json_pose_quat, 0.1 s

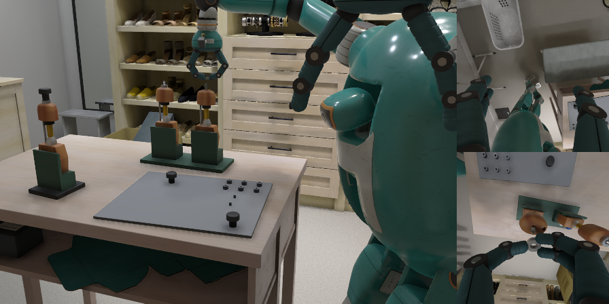R 412 -475 274, 1 -1 -100, 98 -22 1, 11, tips 0 -15 129, 12 12 131, -12 13 131. L 301 437 381, -1 0 -100, 82 -58 -1, 126, tips 0 75 145, 12 -74 147, -12 -74 147. Base. Camera 485 837 466, -10 -95 -31, -99 10 0
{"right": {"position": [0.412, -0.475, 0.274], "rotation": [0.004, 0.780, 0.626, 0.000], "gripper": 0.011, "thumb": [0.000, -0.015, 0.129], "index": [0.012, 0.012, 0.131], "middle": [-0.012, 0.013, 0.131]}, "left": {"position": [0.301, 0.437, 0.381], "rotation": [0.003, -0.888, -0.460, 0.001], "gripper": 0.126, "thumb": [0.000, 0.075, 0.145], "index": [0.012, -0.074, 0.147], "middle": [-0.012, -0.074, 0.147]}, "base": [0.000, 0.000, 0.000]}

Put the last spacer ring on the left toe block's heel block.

{"right": {"position": [0.413, -0.473, 0.274], "rotation": [0.027, 0.779, 0.626, -0.023], "gripper": 0.000, "thumb": [0.000, -0.011, 0.128], "index": [0.012, 0.009, 0.128], "middle": [-0.012, 0.008, 0.128]}}
